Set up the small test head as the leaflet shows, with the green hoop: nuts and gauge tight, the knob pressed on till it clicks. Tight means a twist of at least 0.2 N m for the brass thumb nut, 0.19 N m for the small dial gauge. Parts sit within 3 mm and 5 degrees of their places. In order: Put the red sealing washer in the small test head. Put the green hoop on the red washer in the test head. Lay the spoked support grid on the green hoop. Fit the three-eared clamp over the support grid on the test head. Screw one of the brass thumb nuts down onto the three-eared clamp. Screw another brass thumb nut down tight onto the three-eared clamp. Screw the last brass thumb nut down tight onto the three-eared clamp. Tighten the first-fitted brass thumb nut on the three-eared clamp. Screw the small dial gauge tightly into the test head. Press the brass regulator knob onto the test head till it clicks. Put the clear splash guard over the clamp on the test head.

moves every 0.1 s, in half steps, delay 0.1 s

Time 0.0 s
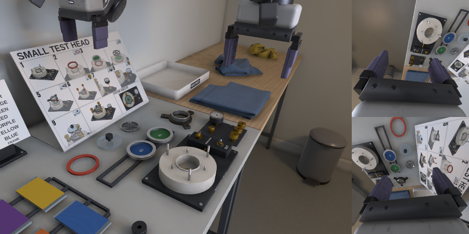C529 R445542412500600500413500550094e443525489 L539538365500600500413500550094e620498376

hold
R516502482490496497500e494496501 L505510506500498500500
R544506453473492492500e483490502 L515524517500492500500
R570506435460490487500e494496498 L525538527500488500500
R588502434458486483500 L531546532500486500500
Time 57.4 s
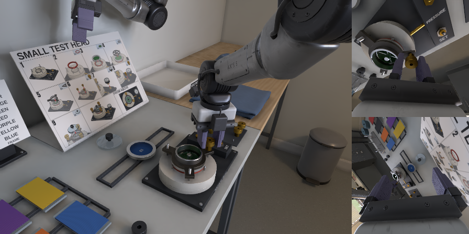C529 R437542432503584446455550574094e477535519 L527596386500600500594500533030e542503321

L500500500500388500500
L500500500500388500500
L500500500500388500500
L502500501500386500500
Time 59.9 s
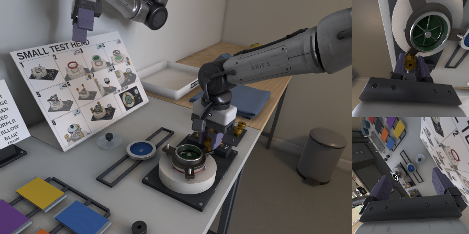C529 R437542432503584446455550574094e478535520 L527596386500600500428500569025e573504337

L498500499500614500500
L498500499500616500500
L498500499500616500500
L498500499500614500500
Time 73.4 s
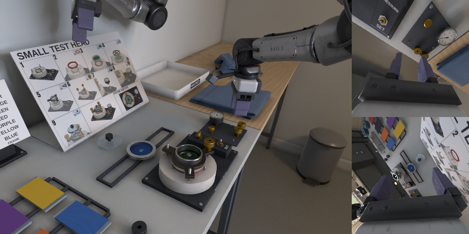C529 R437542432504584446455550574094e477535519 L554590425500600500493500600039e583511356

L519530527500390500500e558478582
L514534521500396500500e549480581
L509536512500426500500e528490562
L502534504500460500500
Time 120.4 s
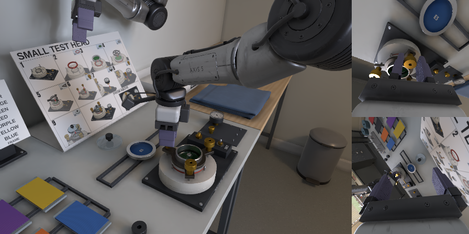C529 R437542432503584446455550574094e477535519 L500595386500600500503500600031e546512329

L500500500500380500500e559518548
L500500500500380500500
L499500502500380500500
L500500503500380500500e565524580
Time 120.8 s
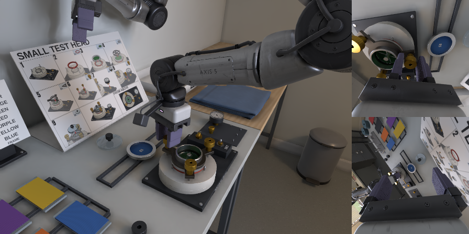C529 R437542432504584446455550574094e478535520 L500595386500600500425500566031e559516339

L500500503499380502500
L500500500497388500484
L500500500500428500500
L500500500500474500500
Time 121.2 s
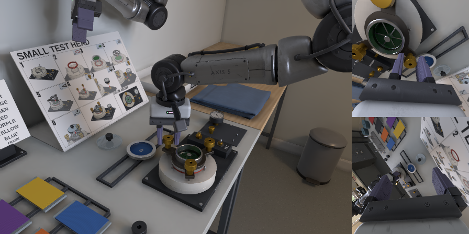C529 R437542432504584446455550574094e478535520 L501595386500600500401500486031e572521358

hold
hold
hold
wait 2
L500500497500550500500e473490446
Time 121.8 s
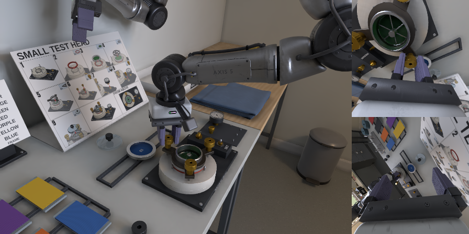C529 R437542432503584446455550574094e478535520 L500595387500600500403500474025e573521362

L500500497500598500500
L500500497499620502500
L500500497499622502500e431476409
L498500499499622502500
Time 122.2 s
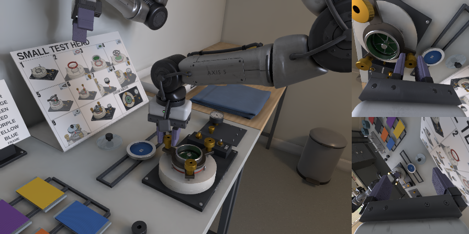C529 R437542432503584446455550574094e478535520 L501595387500600500408500539025e566518348

L498500499499622502500
L497500498499624502500
L497500498500624500500
L497500498500622500500
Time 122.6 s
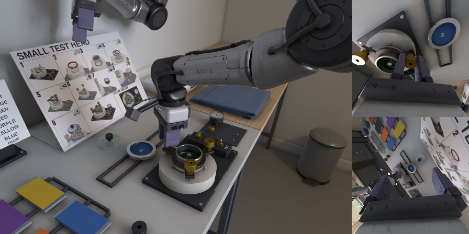C529 R437542432503584446455550574094e477535519 L501595386500600500471500596025e552514334

L497500498499622502500
L496500499499624502500
L496500499500624500500
L496500499500622500500e441484478
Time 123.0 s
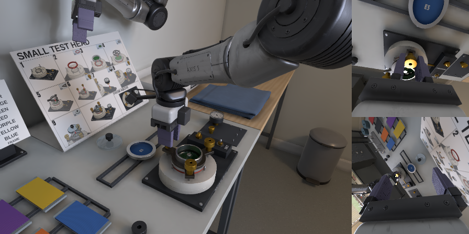C529 R437542432503584446455550574094e477535519 L501596386500600500554500584025e540510326

L497500500500622500500
L496500502502622501500
L496500502502622501500
L496500502500622500500
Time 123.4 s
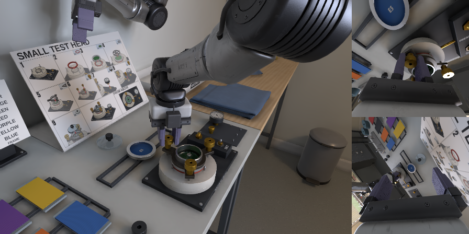C529 R437542432503584446455550574094e478535519 L501596386500600500597500523025e529507322

L498500503500622500500
L498500503500622500500
L499500502500622500500
L499500502500622500500
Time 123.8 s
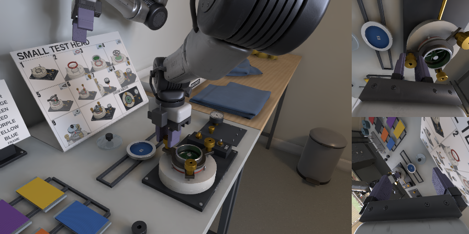C529 R437542432503584446455550574094e478535519 L500596386500600500580500440025e521505321

L500500503500622500500
L500500503500620500500
L500500503500620500500e446488501
L502500501500620500500
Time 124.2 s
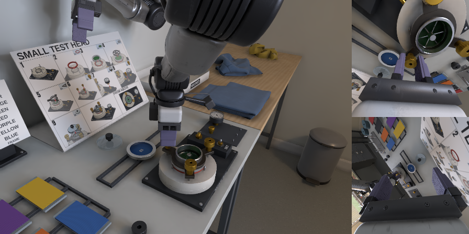C529 R437542432503584446455550574094e478535520 L500596386500600500494500400025e512503320

L502500501500620500500
L502500501500620500500
L500500500500620500500
L501500498500620500500
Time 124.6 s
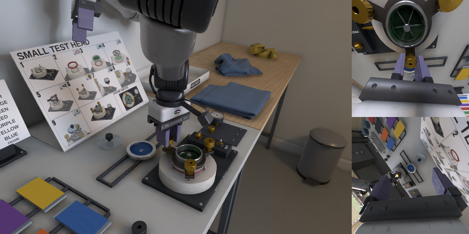C529 R437542432503584446455550574094e477535519 L500596387500600500420500440025e500500321

L501500498500612500510
L501500498500572500506
L500500497500528500500
hold
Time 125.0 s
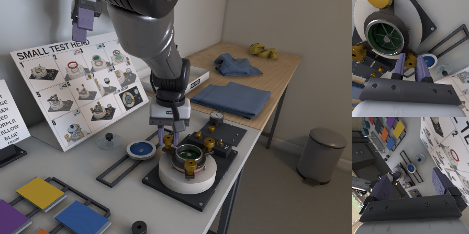C529 R437542432503584446455550574094e477535519 L500596387500600500400500501025e489498324

hold
hold
L500500503500492500500
L500500503500450500500
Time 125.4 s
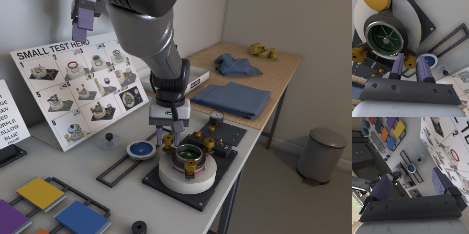C529 R437542432503584446455550574094e477535519 L500596386500600500400500501031e489497324

L500500500500406500500
L501500498500384500500
L498500499500380500500
L499500502500380500500
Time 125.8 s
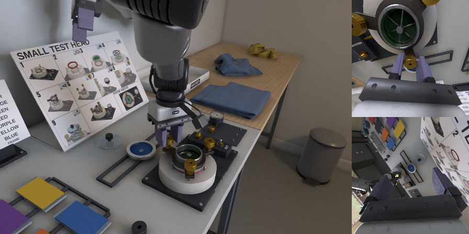C529 R437542432504584446455550574094e477535519 L500596387500600500421500439031e497500322

L500500500500380500500
L501500498500380500500
L498500499500380500500
L498500499500380500500
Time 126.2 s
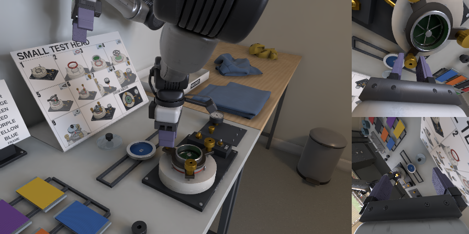C529 R437542432504584446455550574094e477535519 L500596386500600500495500400031e509502320

L500500500499380502500
L502500501499380502500
L500500500500380500500
L500500500500380500500
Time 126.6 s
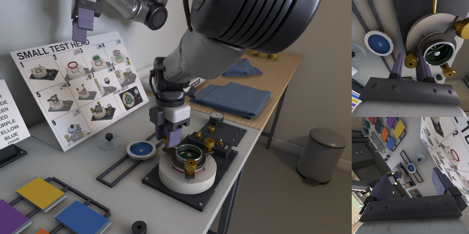C529 R437542432504584446455550574094e477535519 L500596386500600500566500425031e519505321

L501500498500380500500
L502500501502380501500
L500500500500380500500
L500500500500380500500e539510512
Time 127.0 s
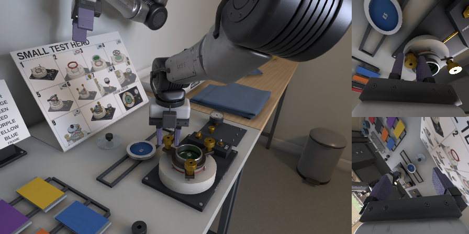C529 R437542432504584446455550574094e477535519 L500596386500600500599500513031e528507322

L500500500500380500500
L500500500500380500500
L502502501500380500500
L502502501500380500500
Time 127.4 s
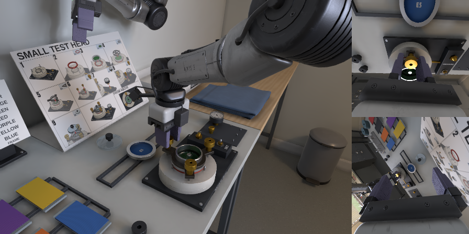C529 R437542432504584446455550574094e478535520 L500596386500600500554500584031e537509325

L500500500500382500500
L500500500500380500500
L502500501500380500500
L502500501500380500500e559520548
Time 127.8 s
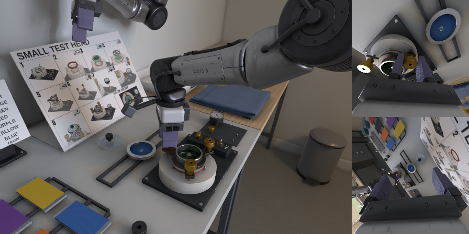C529 R437542432504584446455550574094e478535520 L500596386500600501470499595031e549513331

L499500502499382502500
L499500502499380502500
L500500503500380500500
L500500500500380500500e560524589
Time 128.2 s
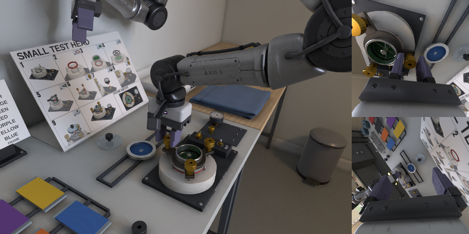C529 R437542432503584446455550574094e477535520 L500596386499600500413499548031e562517344

L500500500500388500484
L500500500500428500500
hold
hold
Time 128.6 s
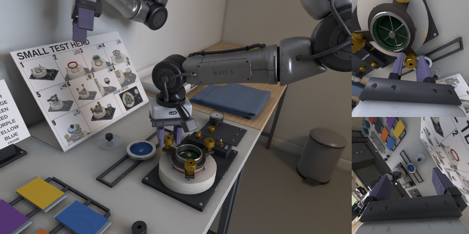C529 R437542432504584446455550574094e477535519 L501596387500600501403500475031e573521361

hold
hold
hold
hold
L500500500500548500500
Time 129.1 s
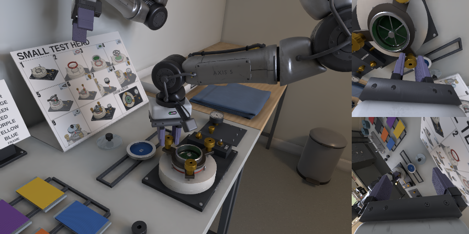C529 R437542432503584446455550574094e477535519 L500596387500600500403500475026e573521361

L500500500500596500500e451480409
L500500500500620500500
L500500500500622500500
L498500499500622500500
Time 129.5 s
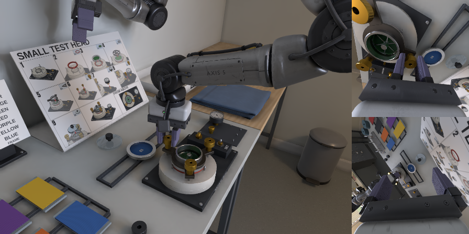C529 R437542432503584446455550574094e477535519 L501596387500600500408500539026e565518347

L498500499499620502500
L498500499499620502500e431478442
L498500499500620500500
L498500499500620500500
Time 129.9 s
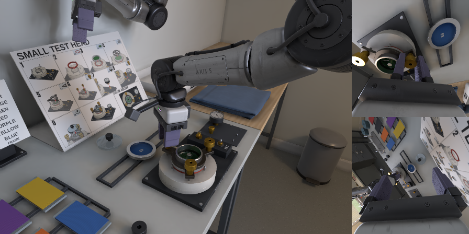C529 R437542432503584446455550574094e478535520 L501596386500600500471500596026e551514333

L498500499500620500500
L498500499500622500500
L498500499500622500500
L497500500500620500500
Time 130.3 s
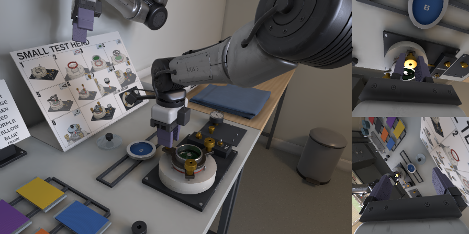C529 R437542432503584446455550574094e477535519 L501596386500600500555500583026e539510326

L497500500500620500500
L497500500500620500500
L497500500500620500500
L497500500500620500500
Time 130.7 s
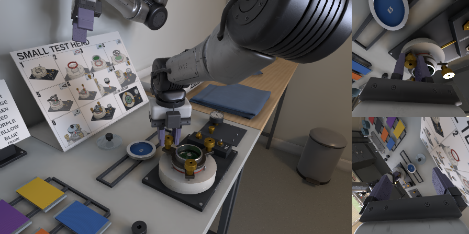C529 R437542432503584446455550574094e477535519 L500596386500600500599500511026e530507323

L497500500500620500500
L497500500500620500500e449488494
L497500500500620500500
L499500502500620500500
